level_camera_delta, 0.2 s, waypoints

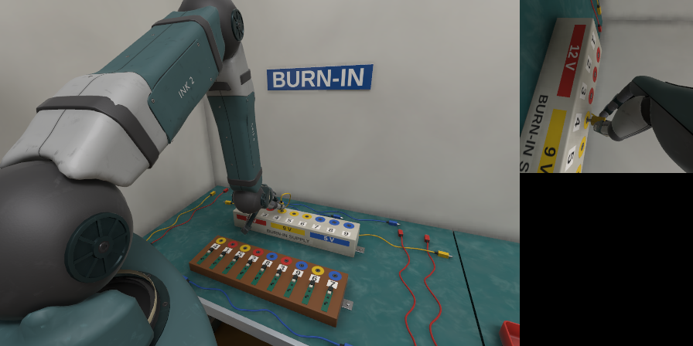R 40 417 714, 66 64 39, -39 -15 91, 0, tips 15 37 124, 16 59 126, 7 45 62. Base. Camera 508, -2 39 92, 100 6 0

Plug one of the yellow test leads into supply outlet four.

R501504500500500500499t502512496i502488496m500500500 B500500500
